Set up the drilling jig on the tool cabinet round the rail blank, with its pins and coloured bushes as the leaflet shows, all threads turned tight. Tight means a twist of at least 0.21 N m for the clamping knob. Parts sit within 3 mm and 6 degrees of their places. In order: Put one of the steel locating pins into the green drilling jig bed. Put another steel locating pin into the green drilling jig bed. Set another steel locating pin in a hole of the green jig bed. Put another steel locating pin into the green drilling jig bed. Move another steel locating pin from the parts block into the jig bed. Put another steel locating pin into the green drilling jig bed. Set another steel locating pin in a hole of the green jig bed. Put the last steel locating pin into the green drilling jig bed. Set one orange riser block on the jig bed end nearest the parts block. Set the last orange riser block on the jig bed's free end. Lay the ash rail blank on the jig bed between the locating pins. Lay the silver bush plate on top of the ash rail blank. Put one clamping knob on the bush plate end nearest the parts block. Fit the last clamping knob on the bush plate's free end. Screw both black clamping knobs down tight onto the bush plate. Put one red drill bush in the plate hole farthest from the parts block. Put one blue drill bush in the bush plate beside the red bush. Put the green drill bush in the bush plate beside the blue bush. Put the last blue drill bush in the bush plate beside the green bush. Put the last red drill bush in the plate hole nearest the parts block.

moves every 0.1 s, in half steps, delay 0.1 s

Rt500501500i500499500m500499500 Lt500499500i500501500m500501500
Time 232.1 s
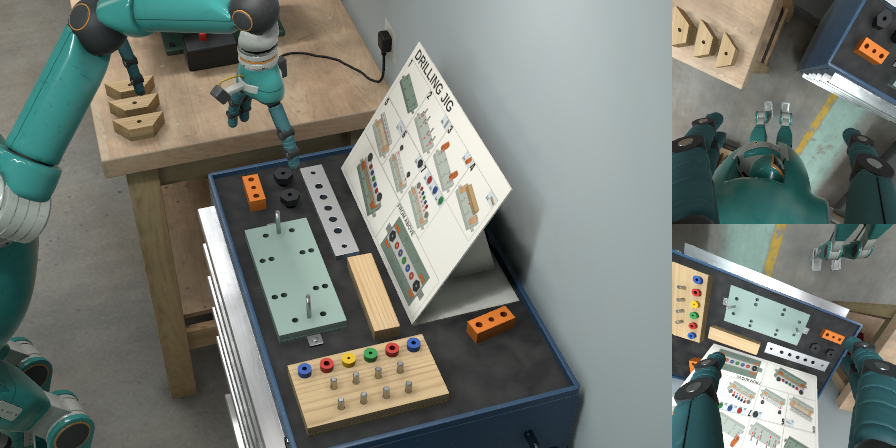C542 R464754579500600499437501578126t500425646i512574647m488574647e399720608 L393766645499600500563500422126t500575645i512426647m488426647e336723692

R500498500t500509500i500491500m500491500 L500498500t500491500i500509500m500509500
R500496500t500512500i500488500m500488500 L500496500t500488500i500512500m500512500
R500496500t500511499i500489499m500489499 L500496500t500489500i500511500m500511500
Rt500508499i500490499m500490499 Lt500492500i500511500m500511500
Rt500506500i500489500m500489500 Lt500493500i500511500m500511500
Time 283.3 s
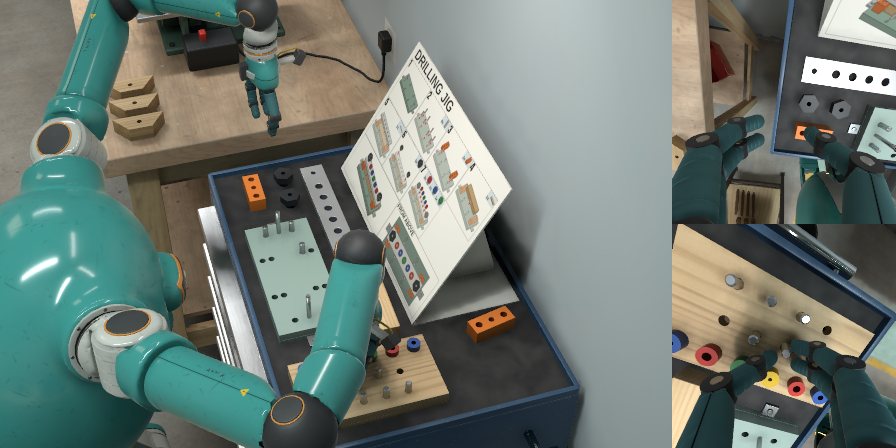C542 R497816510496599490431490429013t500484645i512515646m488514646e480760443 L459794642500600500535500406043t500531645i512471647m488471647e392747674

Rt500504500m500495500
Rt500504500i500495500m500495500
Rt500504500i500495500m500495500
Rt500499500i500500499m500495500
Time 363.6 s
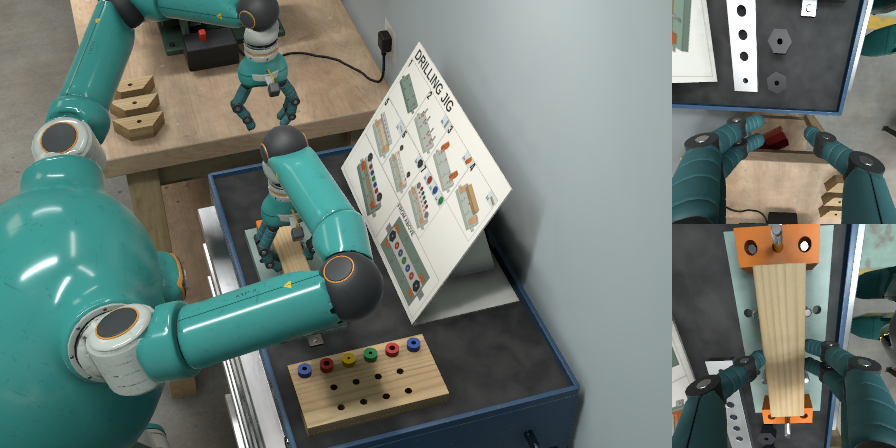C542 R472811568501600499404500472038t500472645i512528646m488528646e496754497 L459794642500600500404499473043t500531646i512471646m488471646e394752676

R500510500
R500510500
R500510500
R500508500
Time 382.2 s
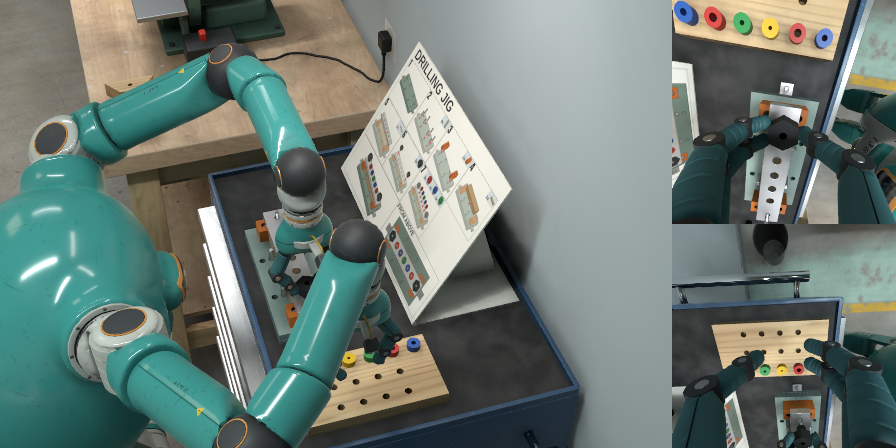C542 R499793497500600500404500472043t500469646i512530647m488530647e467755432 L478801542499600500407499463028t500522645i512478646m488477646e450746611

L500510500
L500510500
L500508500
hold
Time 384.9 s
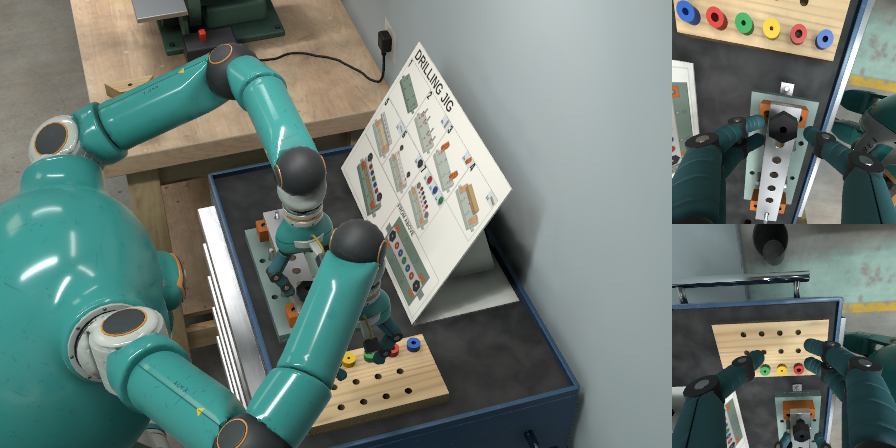C542 R499793497500600500404500472043t500469646i512530647m488530647e467755432 L478798543499600500409499458043t500530646i512471646m488471646e449744612

L492484554500446500500
L491498566500436500500
L489506572500432500500e472484567
L489510572500432500500e469482562
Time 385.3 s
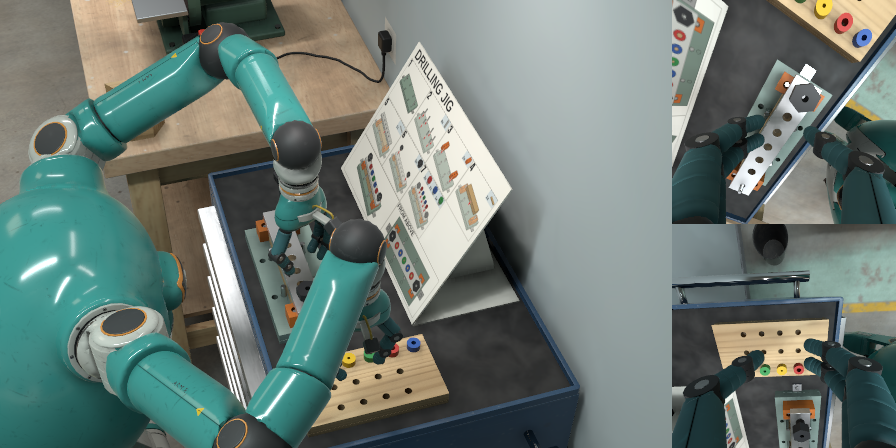C542 R499793497500600500404500472043t500469646i512530647m488530647e467755432 L476796556500600500437500423043t500530646i512471646m488471646e445740624

L489510572500430500500
L489510574500430500500
L491512574499432502500
L491510572499432502500
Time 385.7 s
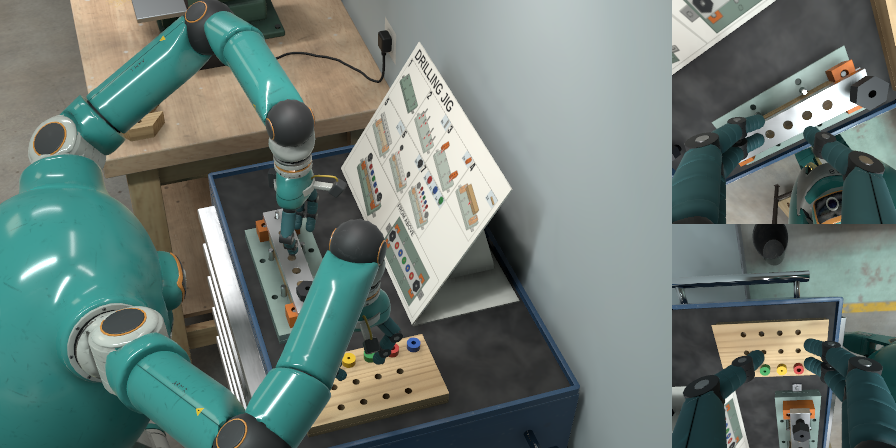C542 R499793497500600500404500472043t500469646i512530647m488530647e467755432 L474798572500600500484500401043t500530646i512471646m488471646e437738637

L489510572500430500500e458488549
L489510572502430501500
L489508572502432501500
L489510572500432500500
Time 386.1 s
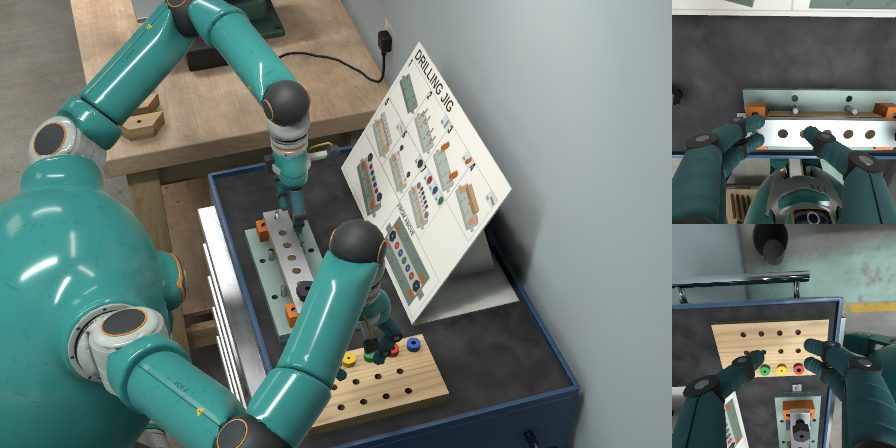C542 R499793497500600500404500472043t500469646i512530647m488530647e467755432 L472801587499600500535500406043t500530646i512471646m488471646e428737648

L489510574500430500500
L489510574500430500500e452496539
L489510572500432500500
L489510572502432501500
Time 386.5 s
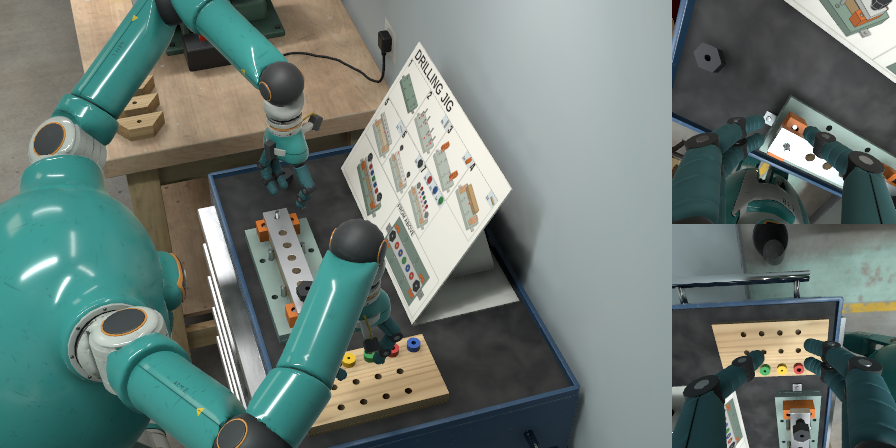C542 R499793497500600500404500472043t500469646i512530647m488530647e467755432 L470802601500600499573500431043t500530646i512471646m488471646e420737655

L489510574502432501500
L491510572500432500500
L489510572500430500500e456502526
L489514572502430501500
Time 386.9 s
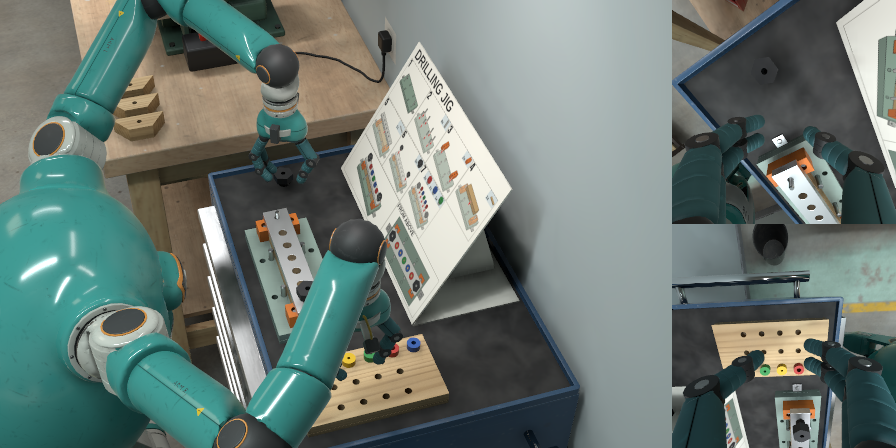C542 R499793497500600500404500472043t500469646i512530647m488530647e467755432 L468805617500600499597500476043t500530646i512471646m488471646e411738663

L490520568502432501500
L492530562500434500500
L496532540500450500500
L497528518500468500500
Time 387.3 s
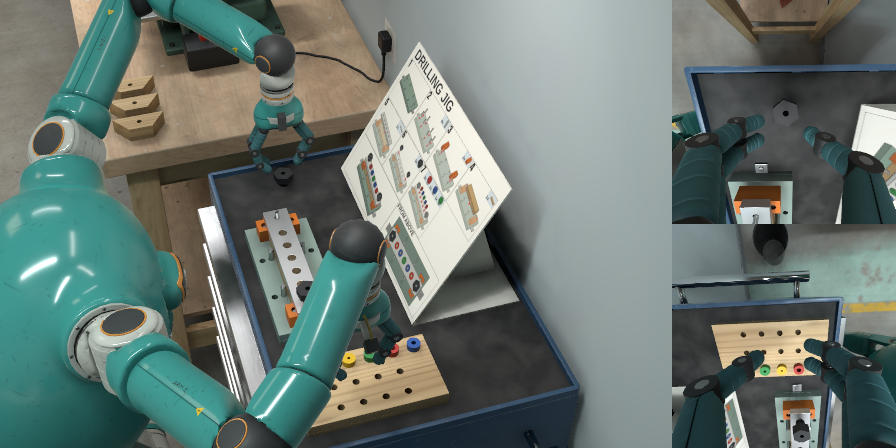C542 R499793497500600500404500472043t500469646i512530647m488530647e467755432 L466810631500600500596500529043t500530646i512471646m488471646e402741669

L499520504500484500500
L499510502500492500500
L500504500
L500502500
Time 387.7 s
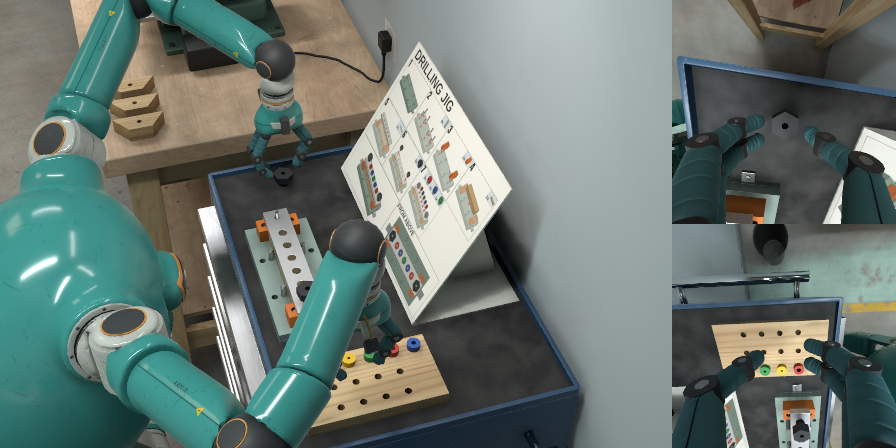C542 R499793497500600500404500472043t500469646i512530647m488530647e467755432 L466813632499600499593501537043t500530646i512471646m488471646e402742669

hold
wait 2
L500510500500498500500
L500520500500494500500
L500526500
